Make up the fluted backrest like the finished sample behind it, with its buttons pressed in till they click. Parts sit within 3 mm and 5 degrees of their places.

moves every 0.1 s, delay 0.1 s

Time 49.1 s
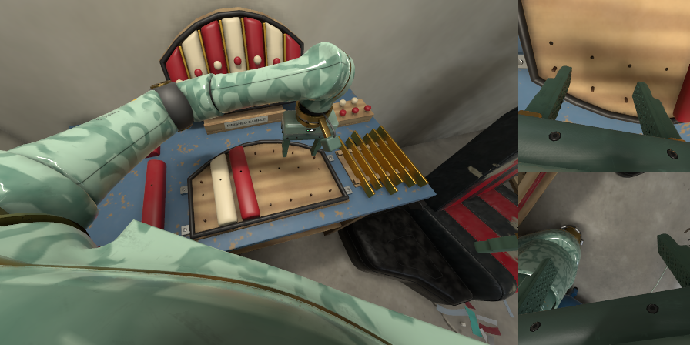C560 R625598260500600500595500470110e626513194 L522600325500600500400500494068e455561327 E517560

L436501511499480501500e436497502
L435501511499480501500e436495496
L436500511499481501500e437493491
L435500512500481501500e437494485
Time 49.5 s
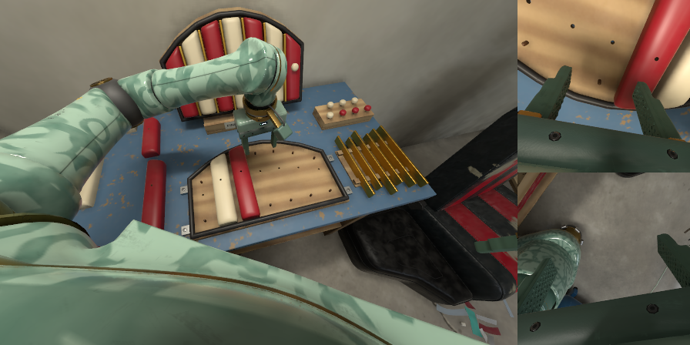C560 R625598260500600500595500470110e625513194 L499600329500600500405500469068e428560328 E517560

L435501513500480501500
L435501513499480501500
L436500513499481500500
L436501513500481500500
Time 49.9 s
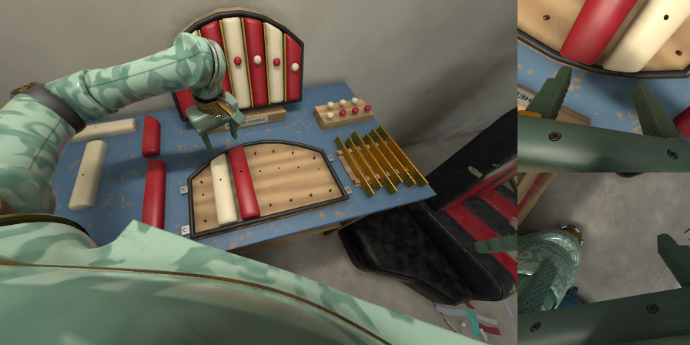C560 R625598260500600500595500470110e626513194 L472600334500600499417499444068e402557320 E517560

L436501514500481501500
L436500514500482501500
L437500514500482501500
L437500515500482501500
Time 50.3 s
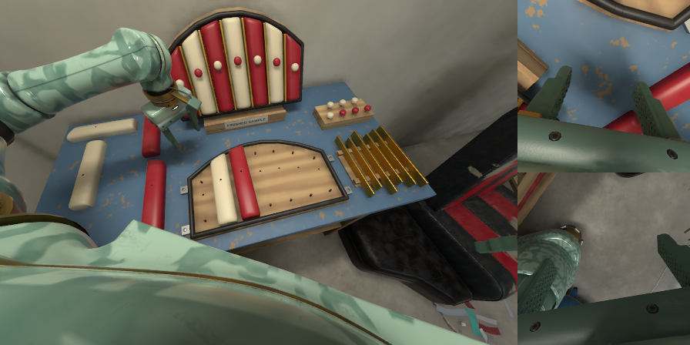C560 R625598260500600500595500470110e626513194 L445601340500600499436499423068e382551305 E517560

L437500515500482500500
L438501515500482500500
L438500516500482501500
L438500516500482501500
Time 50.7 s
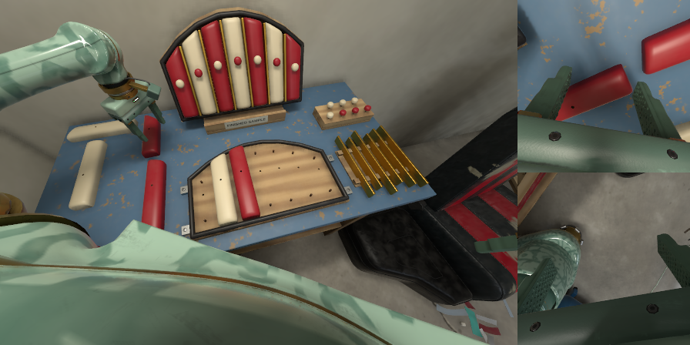C560 R625598260500600500595500470110e626513194 L415601348500600499462499408068e372543293 E517560

L438501516501482501500
L438501517501482501500
L438500517500483500500
L438501518500483500500
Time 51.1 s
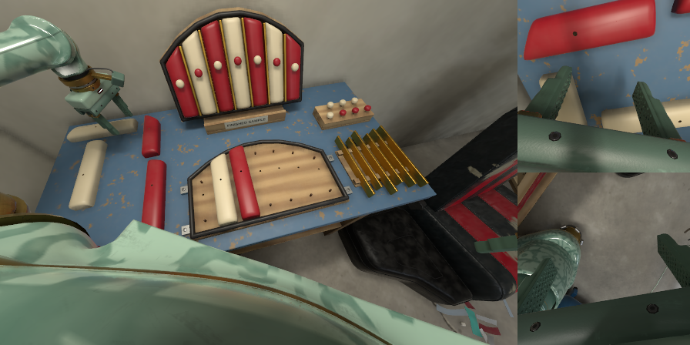C560 R625598260500600500595500470110e626513194 L389601355500600499488499401068e368539287 E517560

L439502518500482501500
L441504518500483501500
L446511518500484501500
L454520516500486501500
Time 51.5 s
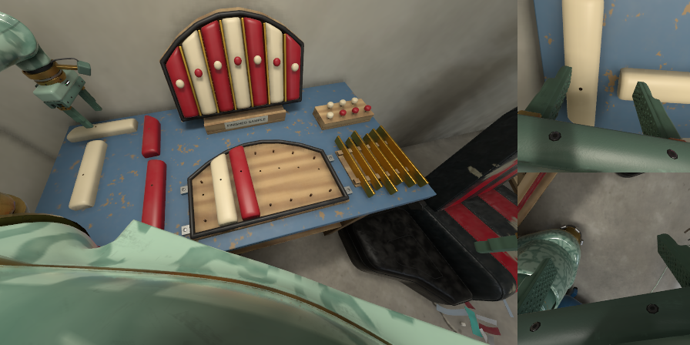C560 R625598260500600500595500470110e626513194 L366602362500600499510499401068e370542291 E517560

L471525510500491501500
L488523504
L497514502
hold
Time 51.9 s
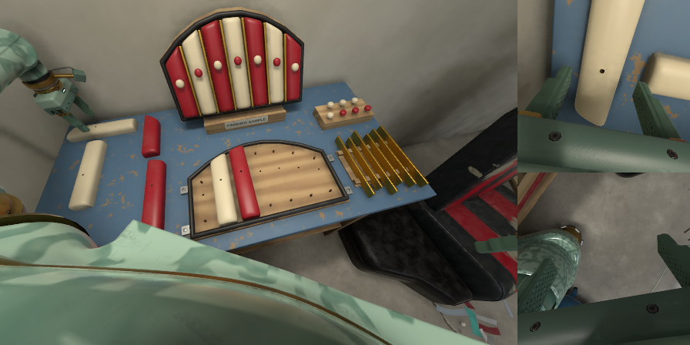C560 R625598260501600500595500470110e626513194 L352611366500600498524498403068e377549299 E517560

hold
hold
hold
hold
L501500499
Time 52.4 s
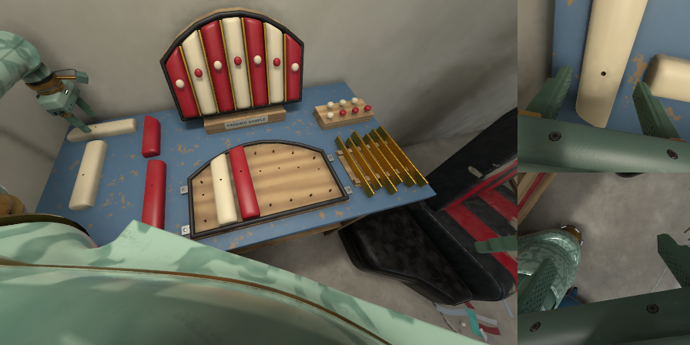C560 R625598260501600500595500470110e626513194 L352612367499600499523499403068e377549300 E517560

hold
hold
hold
L502509501
L502519502500499499500
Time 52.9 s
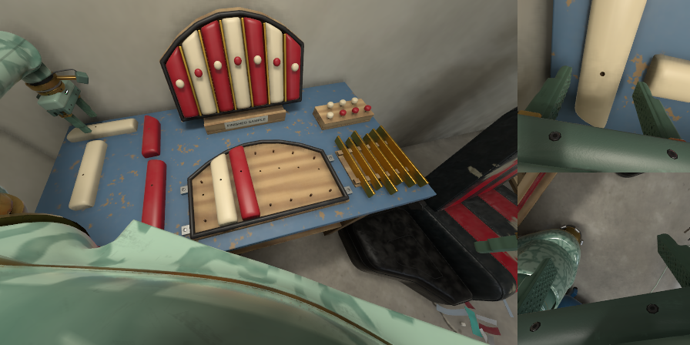C560 R625598260501600500595500470110e626513194 L352612366499600499523499403068e377549299 E517560

L502523502
L501520501
L500512500
hold
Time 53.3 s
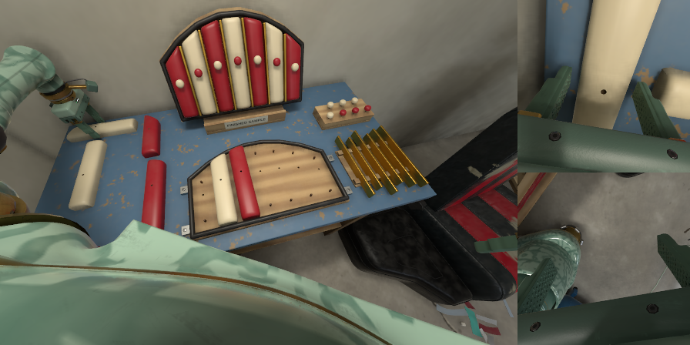C560 R625598260500600500595500470110e626513194 L353620367500600499524499403068e380553302 E517560

hold
L500499499501500501496
hold
L500499500500500500500
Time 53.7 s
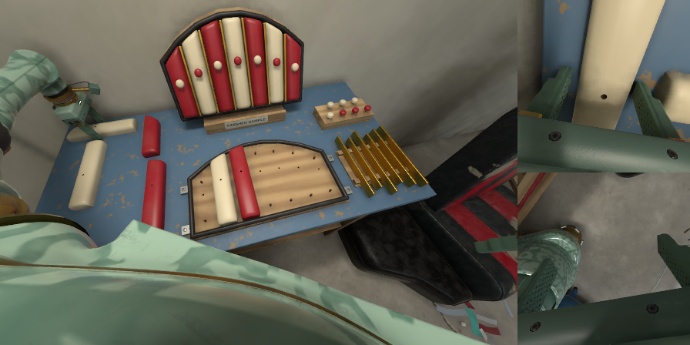C560 R625598260501600500595500470110e626513194 L353622367500600499524499403063e379553301 E517560

hold
L500500500500500500460
L500500499500500500460
L500500499500500500490
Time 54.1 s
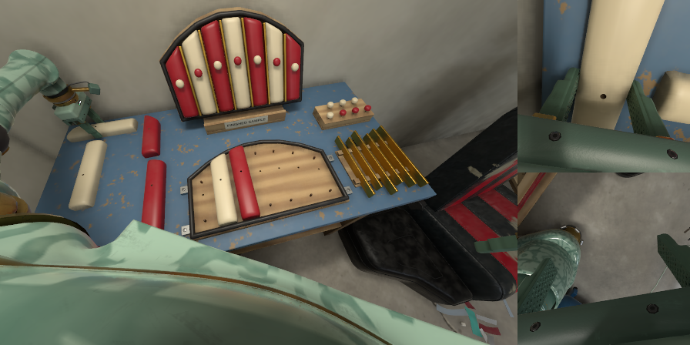C560 R625598260501600500595500470110e626513194 L353622367500600499524499403052e379553301 E517560

L500500500500500500490
L500500500500500500490
hold
hold
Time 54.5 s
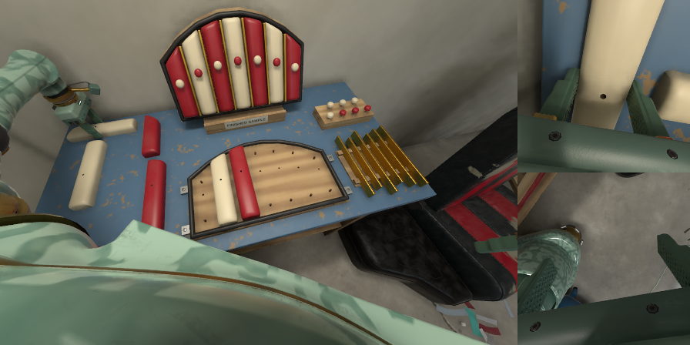C560 R625598260501600500595500470110e626513194 L353622367500600499524499403051e380553302 E517560

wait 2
L500489500
L500477500
L500467499
L503464498
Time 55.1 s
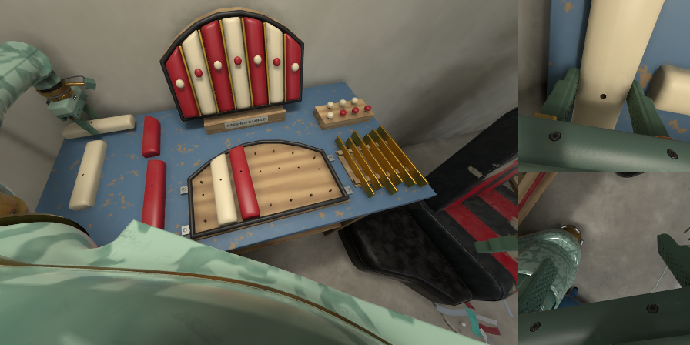C560 R625598260501600500595500470110e626513194 L353617367499600499524499403051e378552300 E517560

L516463493500503499500
L533465487500507500500
L547476481500510500500
L557489479500511499500
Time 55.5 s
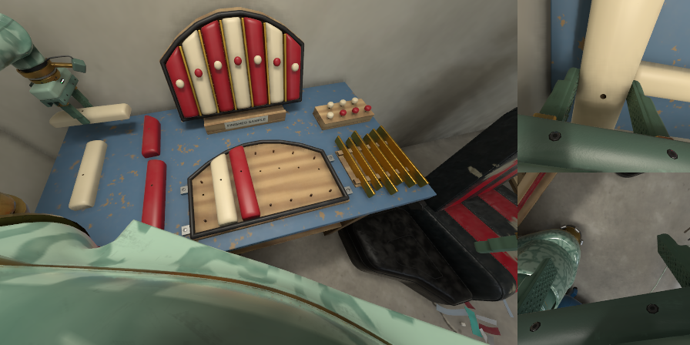C560 R625598260501600500595500470110e626513194 L363601364498600500518500402051e372544294 E517560

L561497478500512499500
L561500478499513499500
L562501479499513499500
L562500480499513499500
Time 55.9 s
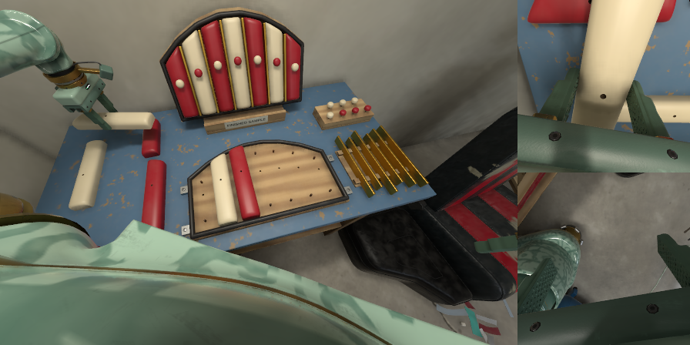C560 R625598260501600500595500470110e626513194 L388600354498600500500500400051e368538286 E517560

L563500481500514499500
L563500482500514499500
L564500482499514499500e510514519
L564501483499515499500
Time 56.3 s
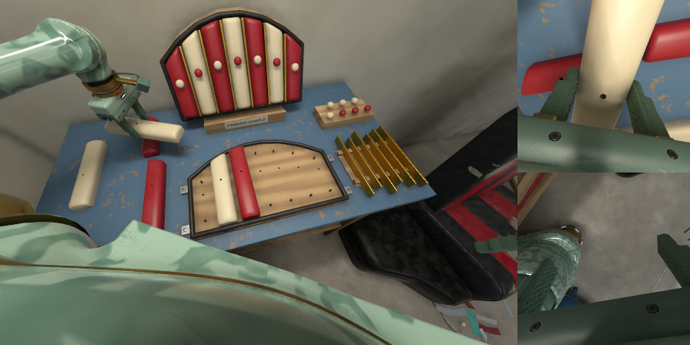C560 R625598260501600500595500470110e626513194 L414600346499600500480500402051e369541288 E517560

L564500484500515499500
L564500484499516499500
L563499485499516499500
L563500486500516499500
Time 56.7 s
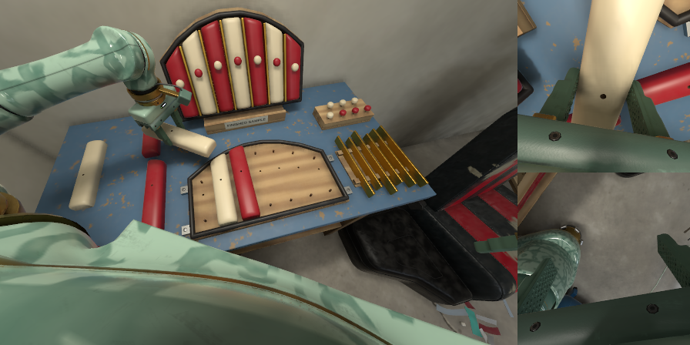C560 R625598260501600500595500470110e626513194 L440600339499600499458499409051e378549300 E517560

L563500487500516500500
L563499487500517500500
L564499488500517499500
L564499488500517499500
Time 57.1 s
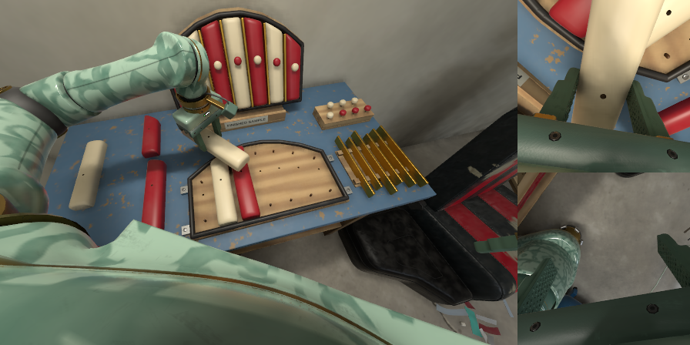C560 R625598260501600500595500470110e626513194 L467600334499600499438499422051e396556316 E517560

L563500489500518499500
L564500490500519499500e561508519
L564499492500519500500e563507514
L563499492500519500500e564507508
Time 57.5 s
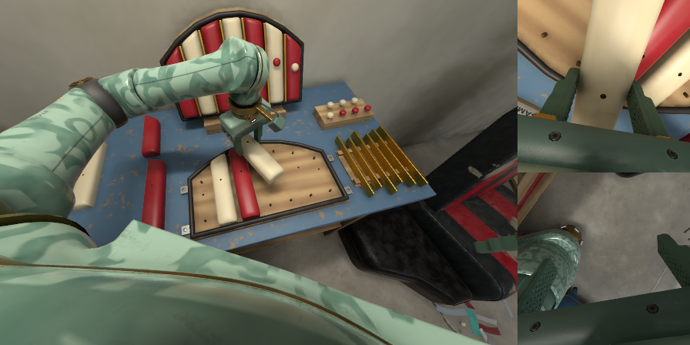C560 R625598260501600500595500470110e626513194 L494600329499600499419499441051e420559327 E517560

L563501493500519499500e563508501
L562504494500519499500e561510494
L555513495500517499500e554517488
L545523496500514499500
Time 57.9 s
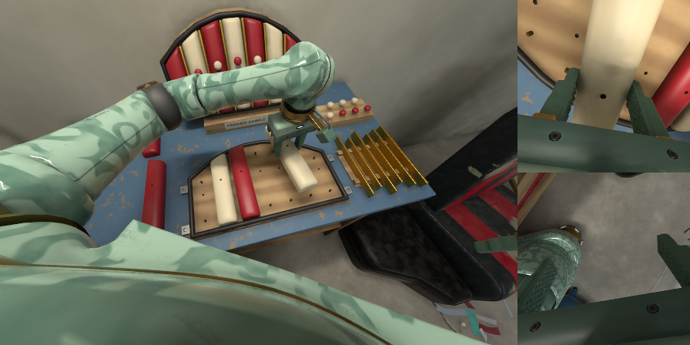C560 R625598260501600500595499470110e626513194 L520601327498600499406498466051e448562328 E517560

L526527499500509499500
L508524501
L499516501
hold
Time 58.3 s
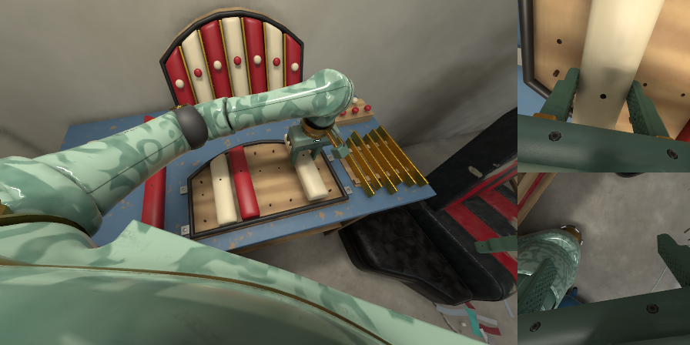C560 R625598260501600500595500470110e625513194 L530611326499600499403499477051e460570322 E517560

hold
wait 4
L499499500
hold
hold
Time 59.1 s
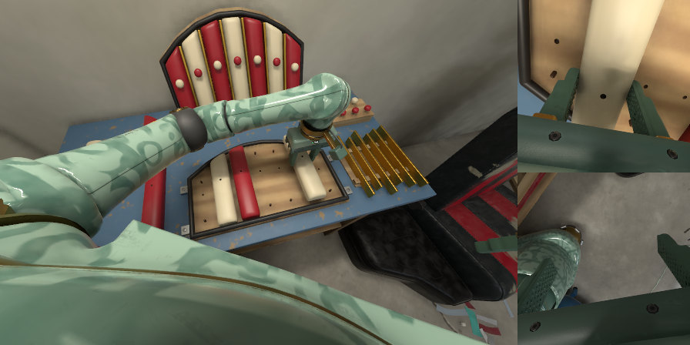C560 R625598260500600500595500470110e625513194 L529612326499600499403499476051e460571321 E517560

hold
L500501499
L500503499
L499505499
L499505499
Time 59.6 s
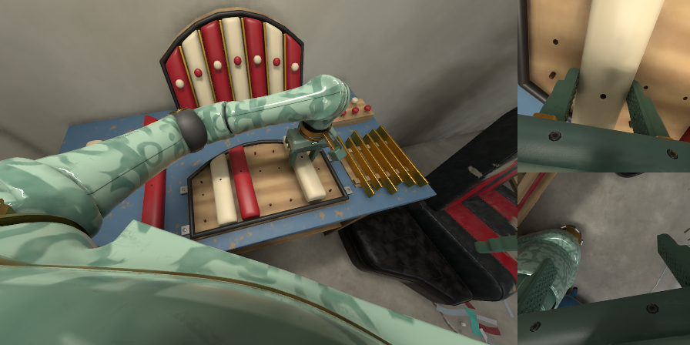C560 R625598260500600500595500470110e625513194 L529613326499600499403499476051e460572321 E517560

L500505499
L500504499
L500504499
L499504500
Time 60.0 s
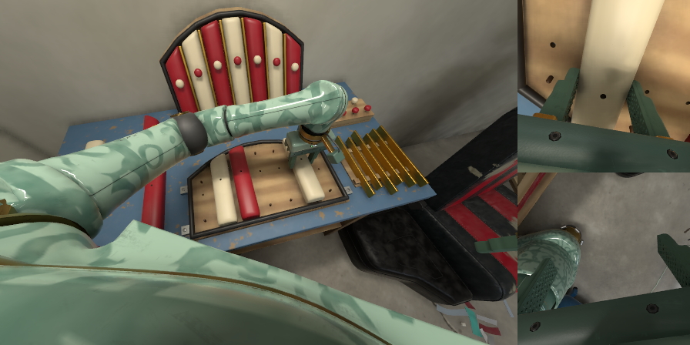C560 R625598260500600500595500470110e625513194 L529615326499600499403499476051e459573320 E517560

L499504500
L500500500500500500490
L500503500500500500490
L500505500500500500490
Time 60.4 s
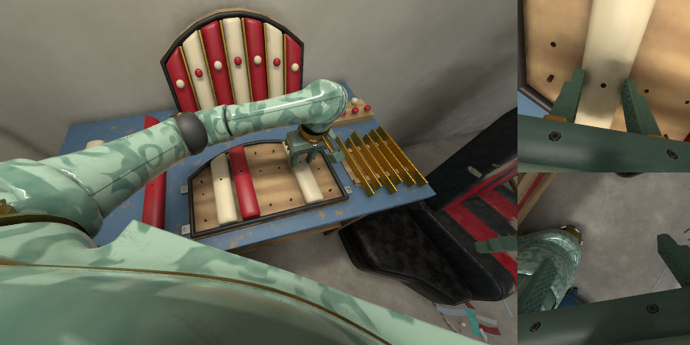C560 R625598261501600501595500470110e626513195 L530614326499600500403499476041e460573321 E517560

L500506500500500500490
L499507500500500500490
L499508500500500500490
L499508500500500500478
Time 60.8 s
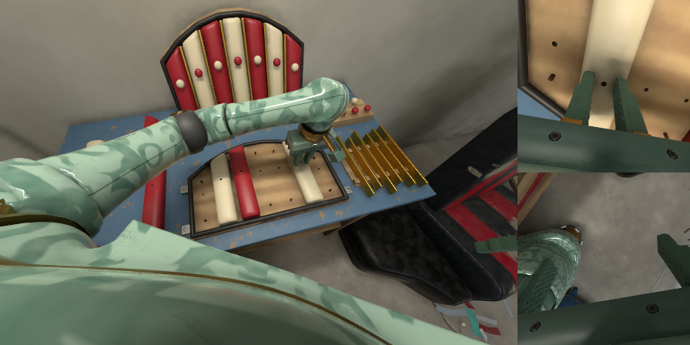C560 R625598260501600501595500470110e626513195 L530613326499600500403499477017e460572321 E517560

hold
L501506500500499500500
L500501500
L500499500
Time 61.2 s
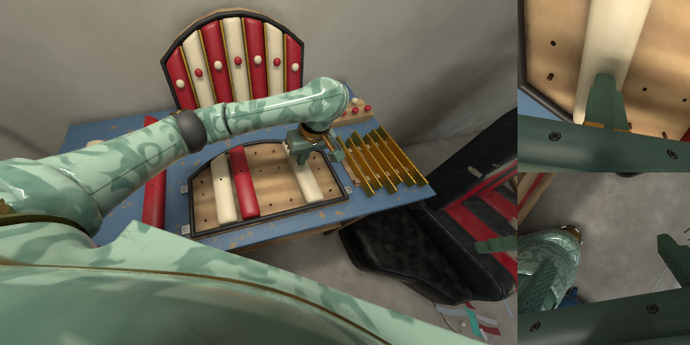C560 R625598260501600500595500470110e626513194 L529613326499600500403499476000e459572321 E517560

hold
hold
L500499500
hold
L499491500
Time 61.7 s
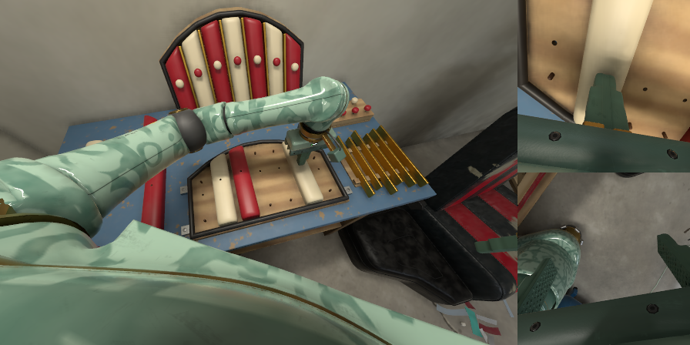C560 R625598260501600500595500470110e625513194 L529613326499600500403499476000e459572321 E517560

L497480500500500500540
L482475502500500500540
L460478504500500500540
L444486506499500500535e446493510
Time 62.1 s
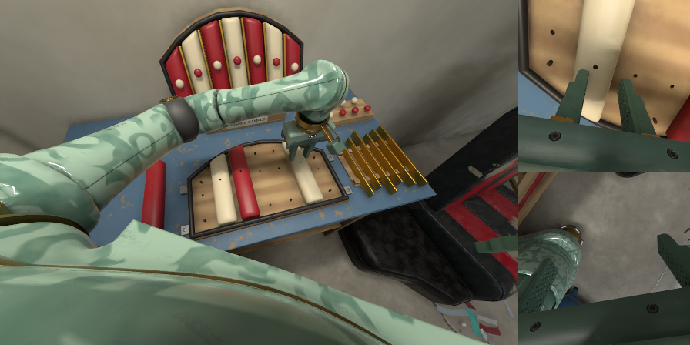C560 R625598260500600500595500470110e625513194 L524605326500600500403500476042e456567324 E517560

L436494507499499500500e439499504
L434499507e436501498
L433501507e435500492
L433500508e437498485
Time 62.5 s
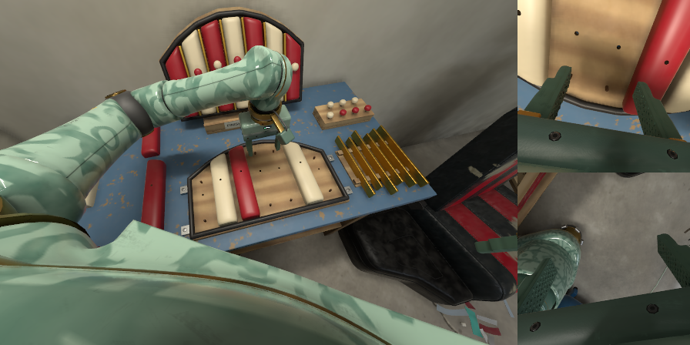C560 R625598260500600500595500470110e625513194 L498602329500600500403500475068e431565326 E517560

L433500508500499501500e438498480
L433501508
L433502509
L433501512
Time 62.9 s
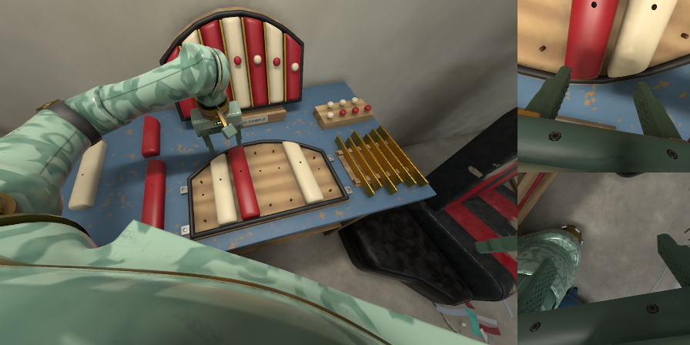C560 R625598260500600500595500470110e625513194 L470603333500600500403500474068e405565319 E517560

L433500513500499501500
L434500515
L436500517e465484467
L437500521
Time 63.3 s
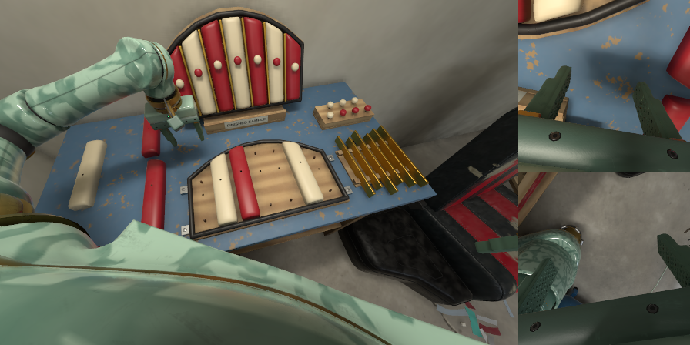C560 R625598260500600501595500470110e625513194 L443603339500600499404500474068e383559304 E517560

L438500524500499501500
L440500528
L443501532
L448507535500500501500
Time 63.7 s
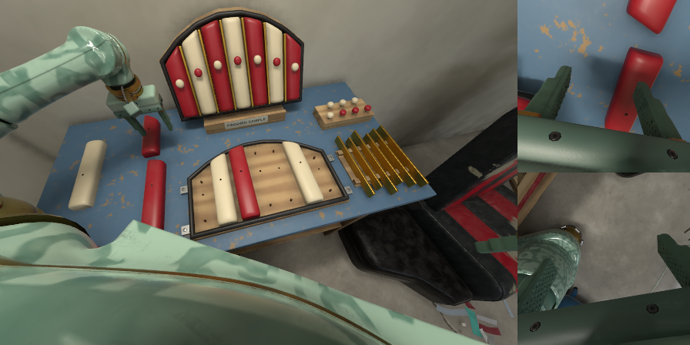C560 R625598260500600501595500470110e625513194 L417603350500600499404500472068e374552294 E517560

L456516535
L471522526
L486525513
L496518504
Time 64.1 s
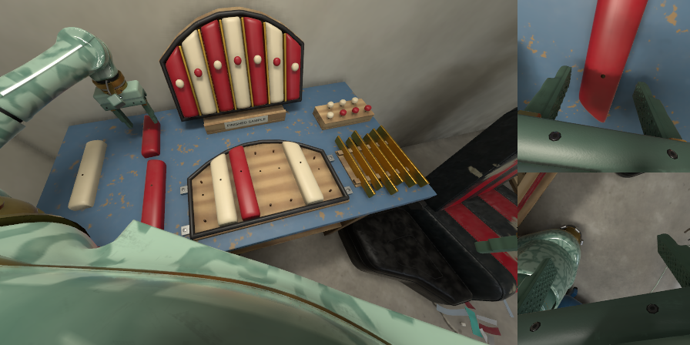C560 R625598260500600500595500470110e626513194 L401610362500600498404500472068e376555295 E517560

L500508501
hold
hold
hold
hold
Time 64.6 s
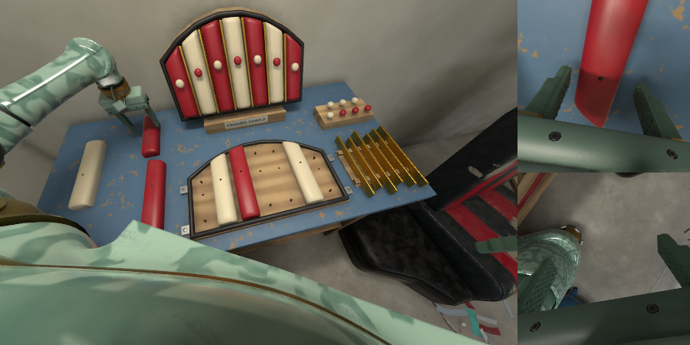C560 R625598260501600500595500470110e625513194 L401613363499600499404499472068e376557296 E517560

L501499500
L502499500
hold
hold
L500507500
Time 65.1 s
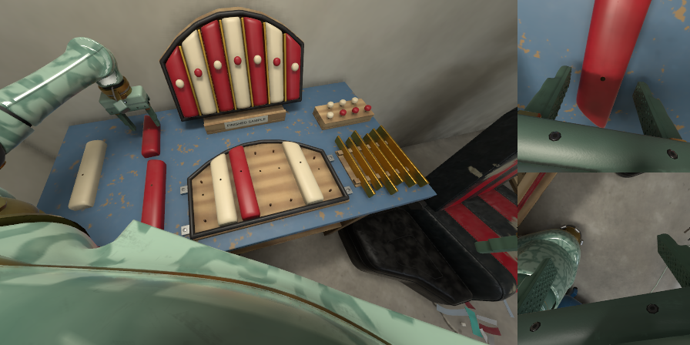C560 R625598260501600500595500470110e625513194 L401613363499600499404499472068e377557296 E517560

L500515500499501500500
L500518500
L500516500
L500509500
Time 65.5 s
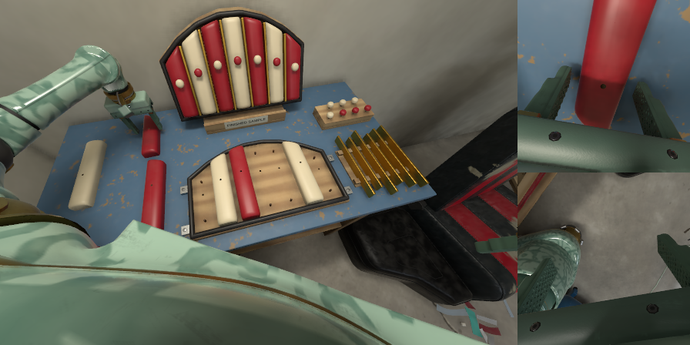C560 R625598260500600500595500470110e625513194 L401618363499600498404499473068e378560296 E517560

L500503500
hold
L500500499500500500495
hold
hold
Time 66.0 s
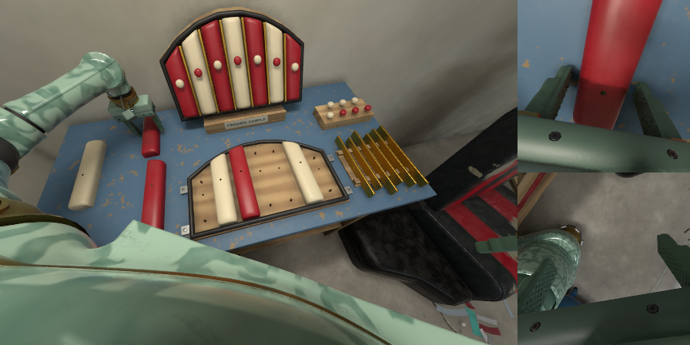C560 R625598260501600500595500470110e625513194 L401621363499600498404499473068e378561296 E517560

L500499500
L500499500500500500460
L500499500500500500460
L500500500500500500490
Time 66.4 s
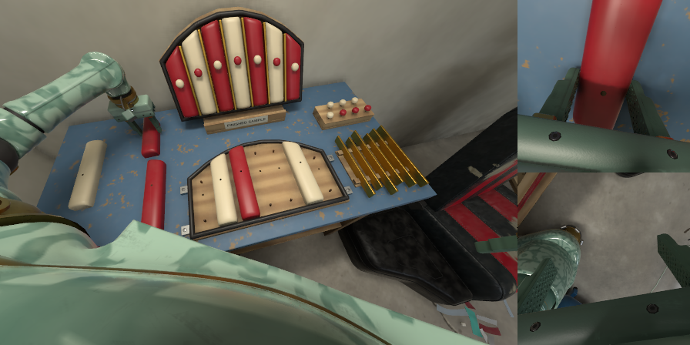C560 R625598260501600500595500470110e625513194 L401621363499600498404499473051e378561296 E517560

L500500500500500500490
L500500499500500500490
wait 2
L500500500
hold
L500498500
L500488500
L500477499
L500467498
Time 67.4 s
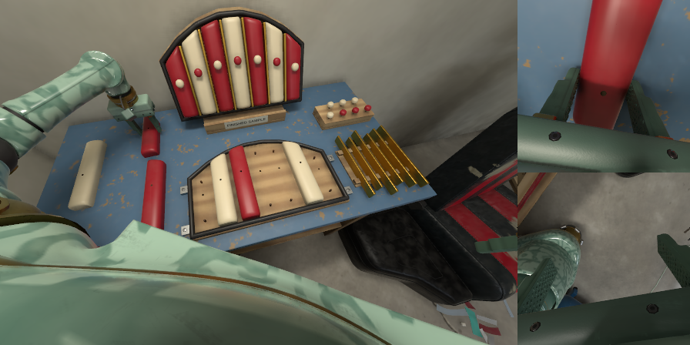C560 R625598260501600500595500470110e626513194 L401619363499600498404499473051e378560296 E517560

L502462495
L510464480
L520470462501501499500
L529481451
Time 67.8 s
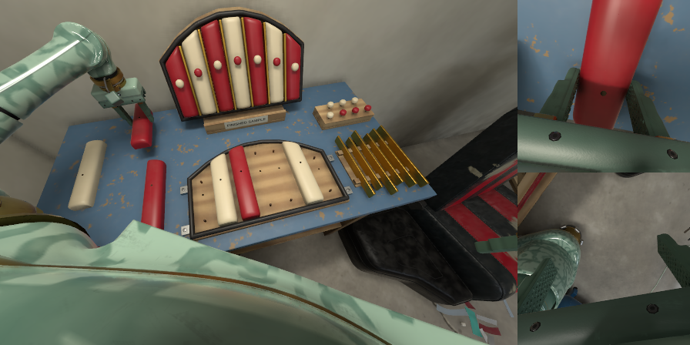C560 R625598260501600500595500470110e626513194 L403605360499600498404499473051e374553294 E517560

L537492447
L544499451
L550501456
L555501463
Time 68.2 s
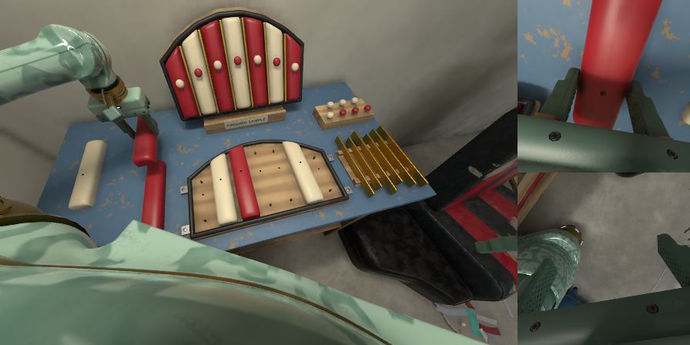C560 R625598260501600500595500470110e625513194 L417600339499600500403499474051e368541287 E517560

L560501470
L564501478
L566500484
L567499489
